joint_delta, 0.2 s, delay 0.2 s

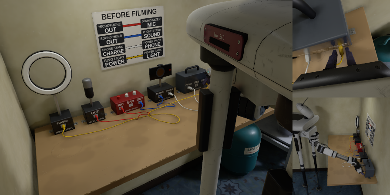R joints 51 107 -119 75 -47 40 163, 915 -129 47, 43 31 -85, 38 -91 -15, 26. Torso joints 635. Base. Camera -315 352 583, 90 -5 -44, -9 -99 -7

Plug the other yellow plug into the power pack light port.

R517514513514508514489500 B500500500
